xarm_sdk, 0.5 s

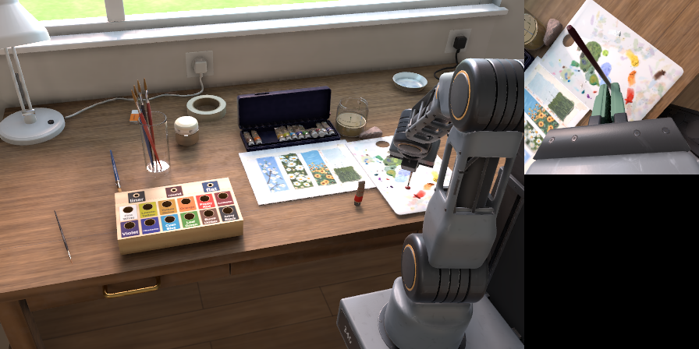R -92 -355 97, -43 -49 -76, -75 66 1, 4. Base. Camera 525 496 794, -23 -76 -61, -96 27 3
arm.set_servo_cartesian([-92.2, -355.5, 97.1, 179.6, -40.8, -130.8])
arm.set_gripper_position(38)
base.move(0.0, 0.0, 0.0)

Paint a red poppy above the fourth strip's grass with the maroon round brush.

arm.set_servo_cartesian([-92.7, -355.9, 95.1, 179.5, -40.6, -130.8])
arm.set_gripper_position(1)
